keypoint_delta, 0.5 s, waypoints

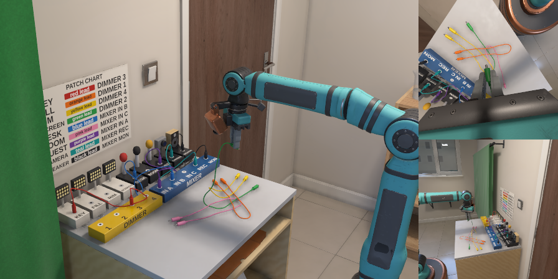R 100 714 1542, -2 100 0, 43 0 -90, 11. Camera 949, 1 41 91, 100 -2 0

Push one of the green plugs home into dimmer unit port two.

R508368470462494481443493499
